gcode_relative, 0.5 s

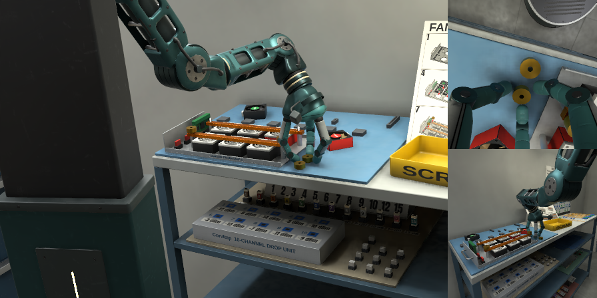R 390 -295 905, 0 0 -100, 55 84 0, 35, tips 0 -26 152, 22 13 152, -22 13 152. Base. Camera -959 -509 1444, 90 27 -35, 25 -96 -11

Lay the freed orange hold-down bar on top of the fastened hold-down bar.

G91 G1 X0.6 Y0.6 Z45.0 A0.0 B0.0 C0.0 S35.8
